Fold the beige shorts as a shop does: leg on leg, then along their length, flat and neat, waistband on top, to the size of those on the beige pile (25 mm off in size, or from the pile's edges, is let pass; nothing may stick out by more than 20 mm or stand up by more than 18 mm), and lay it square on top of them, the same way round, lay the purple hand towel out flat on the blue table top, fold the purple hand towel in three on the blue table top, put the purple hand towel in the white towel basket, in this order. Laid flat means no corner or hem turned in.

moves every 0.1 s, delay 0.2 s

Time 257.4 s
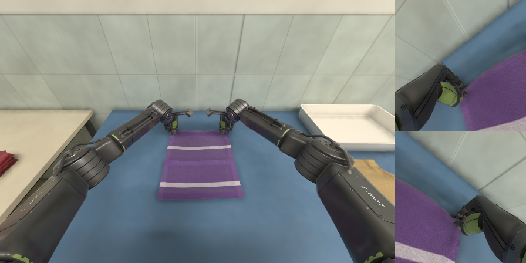C542 R528630396497600500500500600000t515538624i522552626m503550625r488547622l472548610e572576306 L471630396503600502500502400000t515468624i521453625m505452626r487453621l472451609e426582305 E500542

R500489495503500500500 L500487494501500500500
R500487495503500500500 L500486494502500500500
R500485494502500500500 L500484493503500500500
R500483491502500500500e510493498 L500483490502500500500
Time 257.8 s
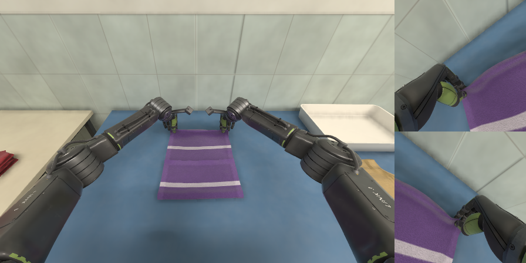C542 R528626395497600504500496600000t515538624i522552626m503550625r488547622l472548610e575576305 L471625395503600504500504400000t515468624i521453625m505452626r487453621l472451609e422580305 E500542

R500482489503500500500e512492498 L500482488502500500500
R501482487503500500500 L500482487503500500500
R501482485503500500500 L500482485504500500500
R500481485503500500500 L500483484503500500500
